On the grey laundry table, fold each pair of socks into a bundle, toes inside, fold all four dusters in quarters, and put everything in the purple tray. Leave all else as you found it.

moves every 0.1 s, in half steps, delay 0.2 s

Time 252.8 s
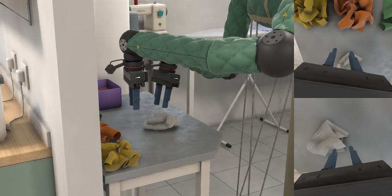C517 R512627628481597486438499578039e594614732 L490615588500600500472500596039e585552506

R496530500
R498530500
R498524502
R498516502
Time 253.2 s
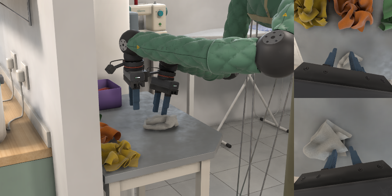C517 R511634625482597485436500576039e594614731 L490615588500600500472500596039e585552506

R500508502
hold
R502504502502500500494
hold
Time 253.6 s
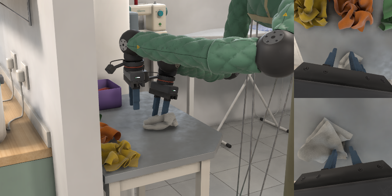C517 R510638625482597484436500576039e595614732 L490614588500600500472500596039e585552506

R500504502
hold
R502500502500500500492
hold
